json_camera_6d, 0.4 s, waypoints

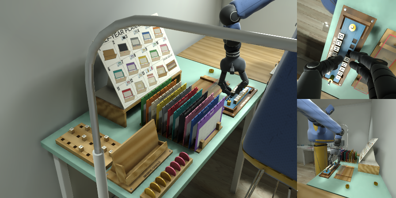R 398 -43 1497, 15 83 54, -94 -5 34, 16, tips 0 -20 176, 15 18 178, -15 19 178. Base. Camera 856, 0 -83 -56
{"arm": {"position": [0.398, -0.043, 1.497], "rotation": [-0.309, 0.557, -0.771, -0.939, -0.048, 0.341], "gripper": 0.016, "thumb": [0.000, -0.020, 0.176], "index": [0.015, 0.018, 0.178], "middle": [-0.015, 0.019, 0.178]}, "base": [0.000, 0.000, 0.000]}

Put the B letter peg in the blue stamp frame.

{"arm": {"position": [0.343, -0.084, 1.420], "rotation": [0.136, 0.573, -0.808, -0.983, 0.177, -0.040], "gripper": 0.020, "thumb": [0.000, -0.022, 0.176], "index": [0.015, 0.020, 0.178], "middle": [-0.015, 0.021, 0.178]}, "base": [0.000, 0.000, 0.001]}
